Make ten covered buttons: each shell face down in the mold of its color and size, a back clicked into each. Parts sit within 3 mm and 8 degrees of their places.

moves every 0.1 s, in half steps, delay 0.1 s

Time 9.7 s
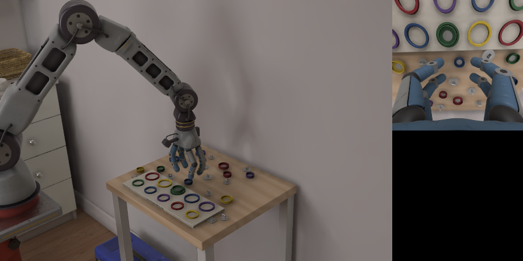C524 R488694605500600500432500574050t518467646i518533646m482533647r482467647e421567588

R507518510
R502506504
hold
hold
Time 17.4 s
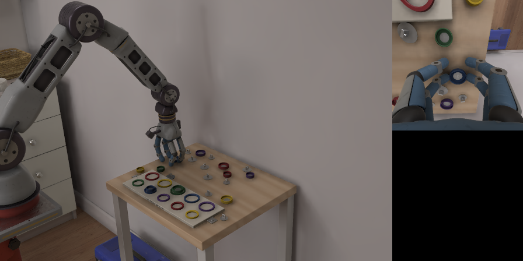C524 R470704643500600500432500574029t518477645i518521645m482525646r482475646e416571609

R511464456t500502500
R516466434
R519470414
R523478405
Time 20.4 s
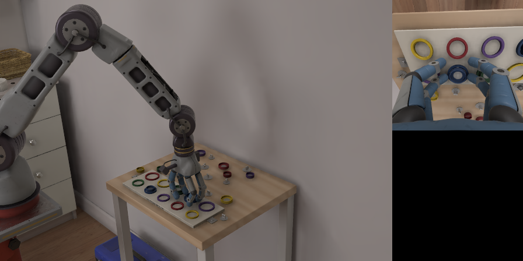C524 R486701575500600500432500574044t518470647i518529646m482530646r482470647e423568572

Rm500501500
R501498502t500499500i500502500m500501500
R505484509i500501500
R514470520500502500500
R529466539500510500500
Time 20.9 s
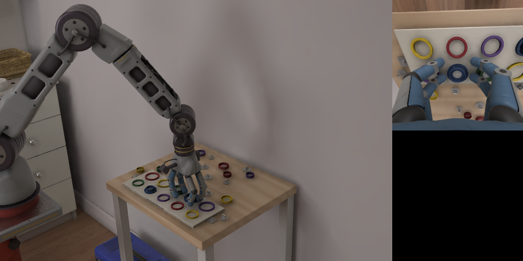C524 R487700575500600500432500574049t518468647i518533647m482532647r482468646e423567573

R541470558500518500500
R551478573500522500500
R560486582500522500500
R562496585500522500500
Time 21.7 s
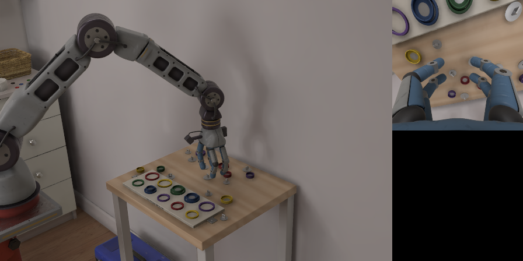C524 R508693605500600500456500590049t518467647i518533647m482533647r482468646e432578588

R525528536500520500500
R513520516502512499500
hold
hold
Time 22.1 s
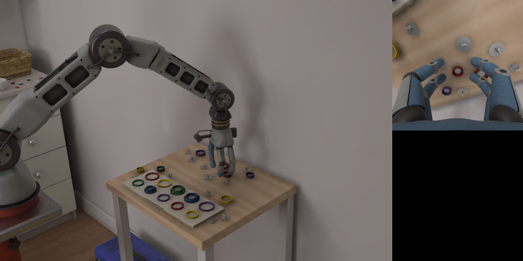C524 R515699614500600500469500595049t518467647i518533647m482533647r482468646e437586593

hold
hold
hold
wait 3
R500522500t500504500i500496500m500496500r500503500
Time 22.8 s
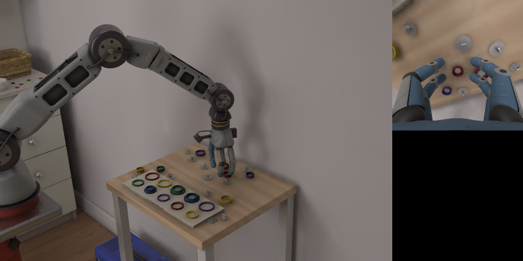C524 R515698614500600500469500595049t518467647i518533647m482533647r482468646e437586593

R500540500t500507500i500493500m500493500r500507500
R500532500t500510500i500490500m500490500r500510500
Rt500511500i500489500m500489500r500511500
Rt500503499i500496499m500496499r500503499
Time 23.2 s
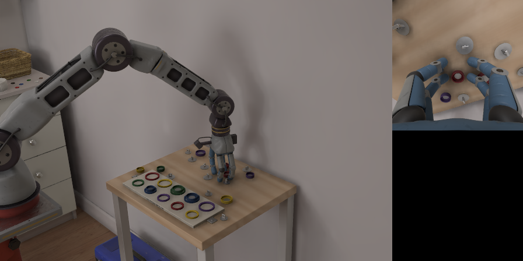C524 R515704614500600500469500595033t518476647i518525647m482525647r482475647e439589593

Rt500505498i500493498m500493498r500506498
Rt500503500i500498500m500498500r500502500
Ri500497501m500497501r500503501
Rt500499500i500499500m500497499r500502500
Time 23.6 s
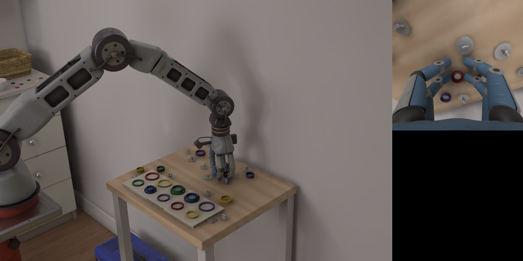C524 R515704614500600500469500595021t518482646i518519646m482521646r482479646e439589593

R499498498t500500499i500497498m500495498r500504498
R494484492t500504499i500494498m500492498r500507498
R486468485
R471460465t500503500
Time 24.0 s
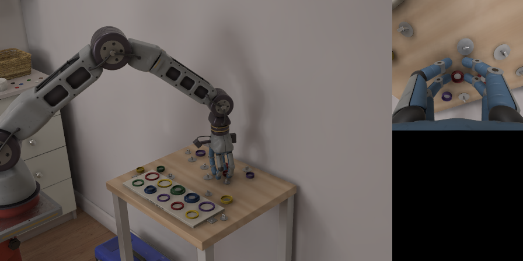C524 R514702612500600500469500595015t518484645i518515645m482519646r482479646e438587593

R454464445
R441470429t500497501i500505502m500498500r500503500
R433478422r500504500
R430484417
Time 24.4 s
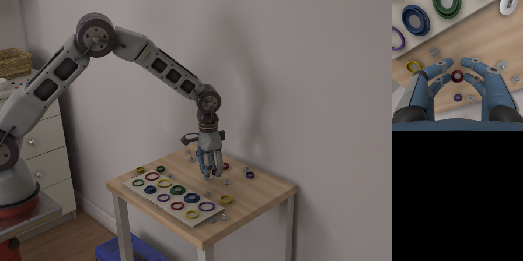C524 R503694600501600501469500595015t518484646i518515646m482520647r482479647e430576586

R430490417m500497499r500505499
R429496417m500496499r500505499
R429502417m500495499r500506499
R432508420r500506499
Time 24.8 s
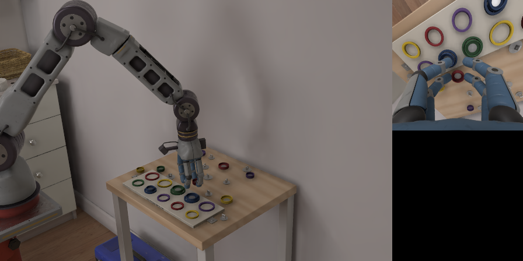C524 R487693582501600501469499595019t518483646i518518646m482520647r482480647e420565577

R438514426m500494498
R453522443498500501500r500507498
R467526463m500493498
R485518483m500493498
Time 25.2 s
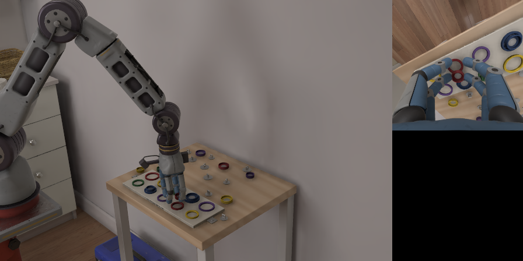C524 R475697568500600501469500595019t518483646i518518646m482520647r482480648e414561569

Rr500508497
R500500500m500492497
Rr500508497
R500500500m500491497r500508497
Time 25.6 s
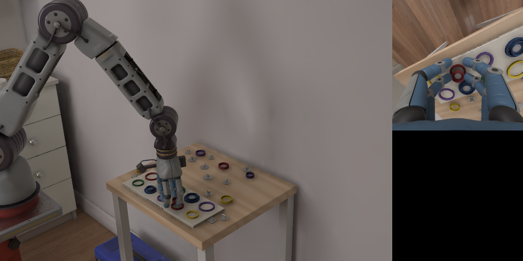C524 R474698566500600500469500595019t518483646i518518646m482520647r482481647e415561568

Rr500509497
R500508500m500490497
R500516500
R500516500r500510497
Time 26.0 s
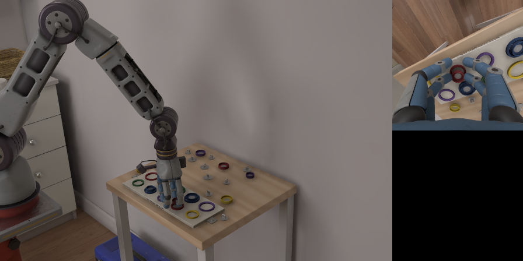C524 R474699566500600500469500595019t518483646i518518646m482520647r482481647e415562568

Rm500489497
hold
Rm500488497r500511497
Rt500499500i500501500m500489497r500510497
R500502500t500495500i500504500m500493497r500506497
Rt500492500i500508500m500497497r500502497
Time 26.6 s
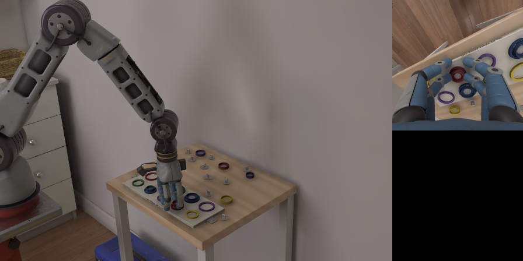C524 R474700566500600500469500595020t518482646i518518647m482519647r482480647e417563568

R500502500t500491500i500509500m500501497r500499497
Rm500502498r500498498
Rm500503499r500497499
Rm500504500r500497500
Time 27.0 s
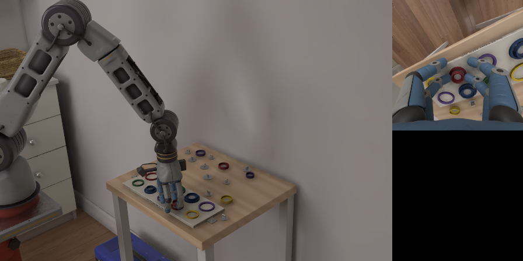C524 R474701566500600500469500595038t518473646i518527647m482521645r482478644e417563568

Rm500505502r500495502
Rm500505502
Ri500501500r500496501
R507492501t500496500i500504500m500506501r500494501
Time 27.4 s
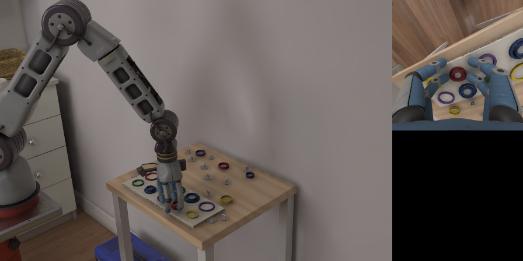C524 R474701566500600500469500595039t518472646i518528647m482526646r482474646e417563568

R517476503t500492500i500508500m500508500r500492500
R536466509t500491500i500509500m500509500r500491500
R559468515500498500500
R578476521500496500500m500504500
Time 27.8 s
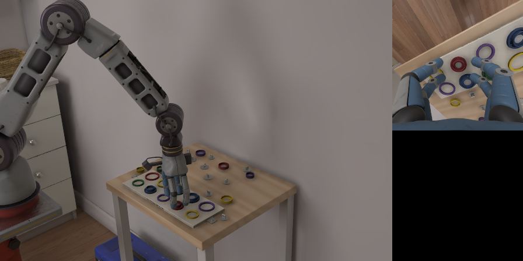C524 R480696567500600500469500595055t518464646i518535647m482535647r482465646e416562569

R591484523500494500500
R598492524500494500500
R600498525500496500500
R598506524500496500500
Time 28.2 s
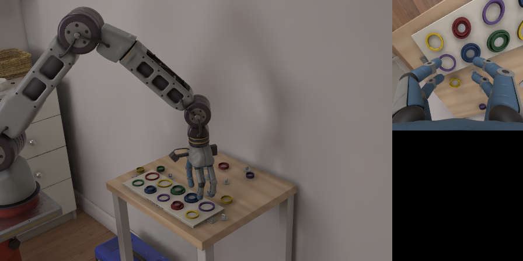C524 R500692572500600500465500594059t518463646i518537647m482537647r482463646e425569571

R592516522502496499500
R574524518501496497500
R551528512499494498500
R528522506
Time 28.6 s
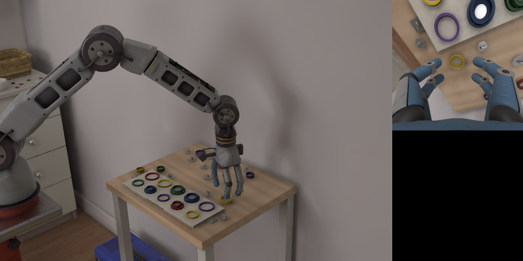C524 R518696577500600500462500593059t518463646i518537647m482537647r482463646e437582573

R511510503
hold
R500500500
hold
R500514500t500504500i500496500m500496500r500504500
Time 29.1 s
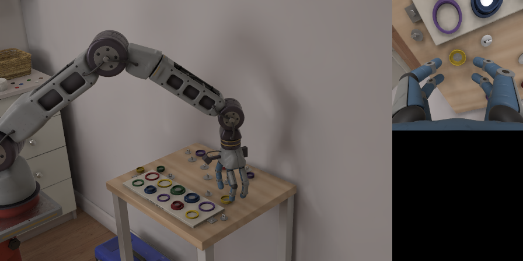C524 R520698578500600500461500592059t518463646i518537647m482537647r482463646e440586574

R500534500t500507500i500493500m500493500r500507500
R498536501t500510500i500490500m500490500r500510500
R500518500t500511500i500489500m500489500r500511500
Rt500502500i500497500m500497500r500503500
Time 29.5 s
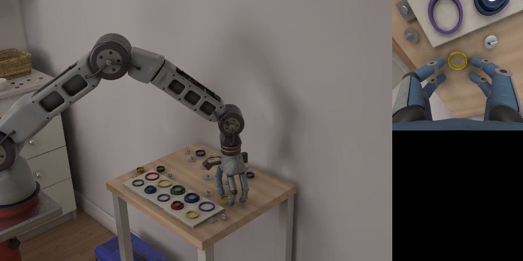C524 R520704578500600500461500592046t518469646i518531647m482531647r482469646e442589574

Rt500504499i500493499m500493499r500506499
Rt500502500i500498500m500498500r500501500
Rt500500501i500499500m500499500r500500501
Rt500503500i500495499m500496499r500504500
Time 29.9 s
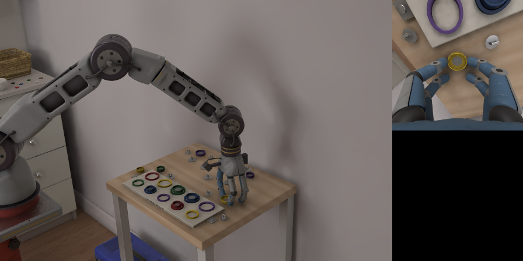C524 R520704578500600500461500592035t518475646i518525646m482524646r482476646e442589574

Rt500503499r500505499
R495490503t500505498i500493498m500494498r500506498
R488474506t500505499r500504499
R471462515m500497500
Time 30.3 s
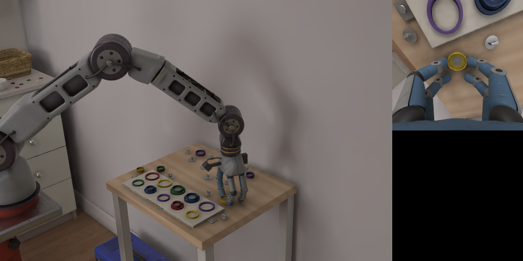C524 R520703578500600500461500592033t518475646i518524646m482520645r482479645e441588574

R452462525
R433466536
R421474543
R414482546
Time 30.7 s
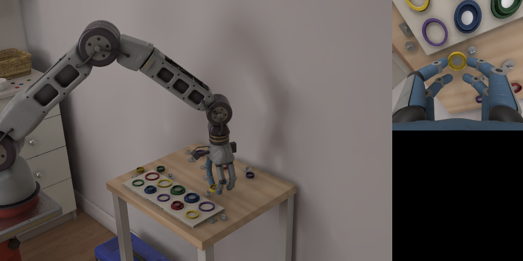C524 R510695583500600500461500592033t518475647i518524646m482517645r482482645e433578577

R414488546
R414496546
R414500546
R415506545
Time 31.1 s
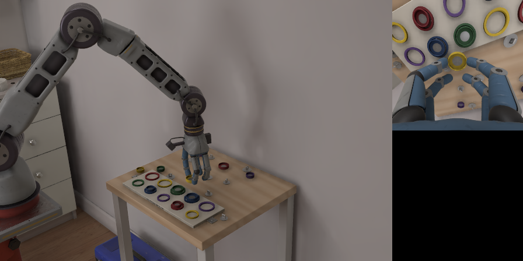C524 R491693593501600500461501592033t518475647i518524646m482517645r482482645e421567582

R419512544
R434520534
R454524524
R475520513
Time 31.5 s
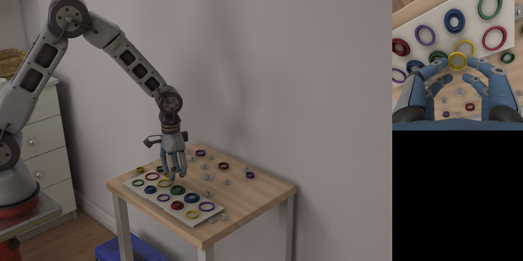C524 R474695602501600500461501592033t518475647i518524646m482517645r482482645e413562586

R489510505
hold
hold
R502502499
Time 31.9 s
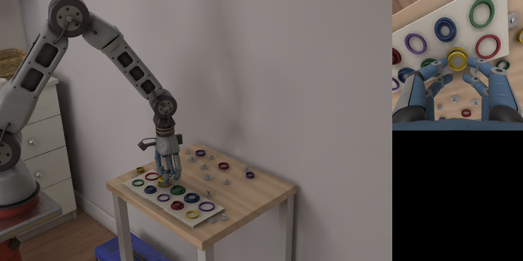C524 R471698604500600500461500592033t518475647i518524646m482517645r482482645e413562587

R502510499
R503518501
R500514500
hold
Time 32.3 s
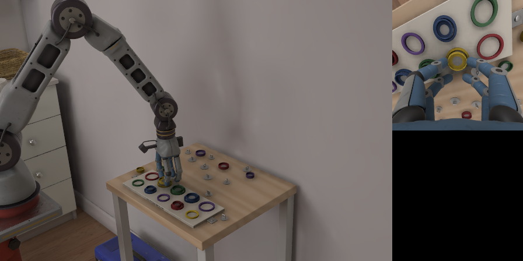C524 R471701604500600500461500592033t518475647i518524646m482517645r482482645e415563588

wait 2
Rt500503499i500497500
R501502502t500501500i500499500
Rt500499500i500501500m500501500r500499500
Rt500499500
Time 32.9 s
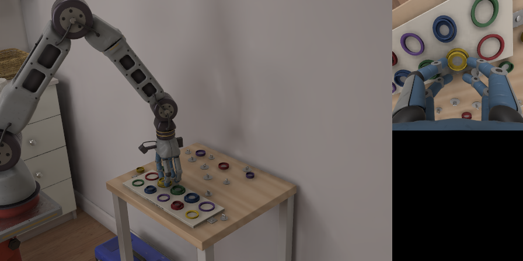C524 R471701604500600500461500592033t518475647i518524646m482517645r482482645e415563588

Rt500499500i500502500m500502500r500498500
Rt500499500m500502500r500498500
Rt500495499i500507500m500506500r500494500
Rt500493500i500511501m500512501r500490501
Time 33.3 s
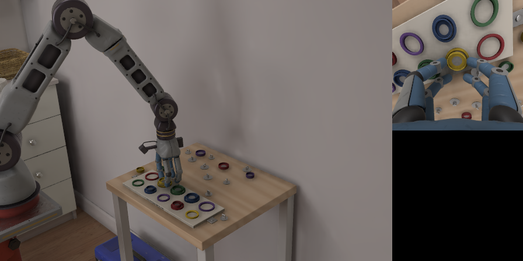C524 R471701604500600500461500592036t518473647i518525646m482519645r482480645e415563588

Rt500495500m500511501r500490501
Rt500499500i500503500m500508501
Ri500499500r500496501
hold
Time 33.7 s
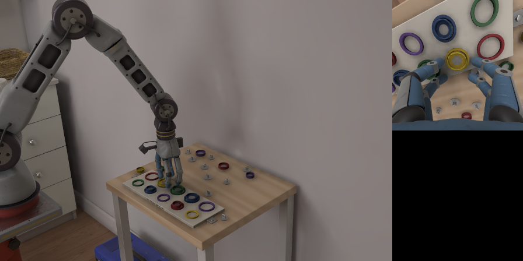C524 R471701604500600500461500592051t518467647i518534647m482530646r482470646e415564588

Rm500501500
Ri500499500
hold
Rt500499500i500501500m500502500r500499500
R506488504t500496500i500504500m500505500r500495500
R516472510t500495500i500505500m500505500
R536466522500502500500m500504500
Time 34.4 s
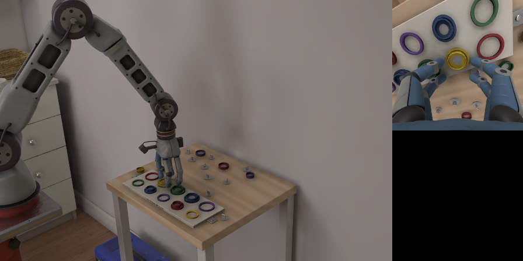C524 R472700604500600500461500592051t518467647i518533647m482533646r482467647e415563588

R558470534500504500500r500498500
R575478545500504500500
R583484552500504500500r500499500
R588494554500504500500
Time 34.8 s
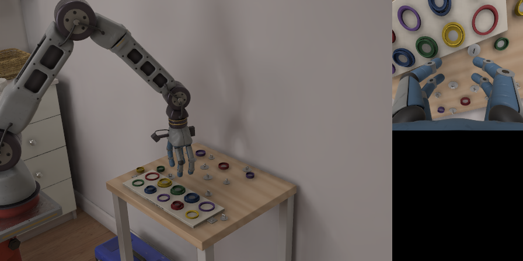C524 R483693611500600500463500593058t518463647i518537647m482537646r482464647e418566590

R590500553502504499500
R585508553502504499500
R579516549502504499500
R562524538500506500500
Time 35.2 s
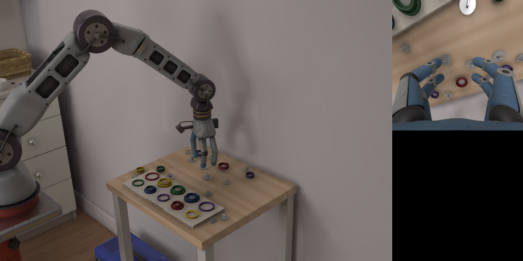C524 R502693623500600500466500594058t518463647i518537647m482537646r482463647e428577597

R541528524
R522520513
hold
R500502500502502499500
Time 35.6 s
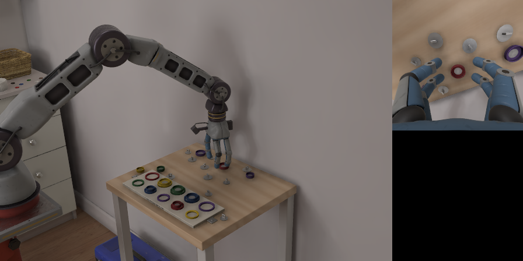C524 R512698629499600500469500595058t518463647i518537647m482537646r482463647e436588601

hold
Rt500501500i500499500m500499500r500501500
R500516500t500505500i500495500m500496500r500505500
R500538500t500508500i500492500m500492500r500508500
